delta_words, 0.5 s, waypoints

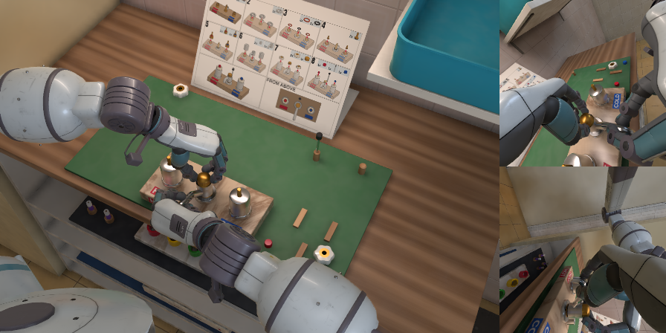R -146 934 593, 6 65 76, -95 -20 24, 5, tips 25 51 151, 29 80 157, 5 72 154. L -115 933 675, 2 100 1, -98 2 -19, 14, tips 21 -40 152, 34 -81 154, 8 -69 150. Base. Camera 1043, -1 80 60, 100 1 0

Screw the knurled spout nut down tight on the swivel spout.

R left 4 up 1 near 2 cw 2 close 5t499515494i500478493m501495498 L right 2 up 2 near 3 ccw 1 close 14t512470488i496524491m500501500 B500500500
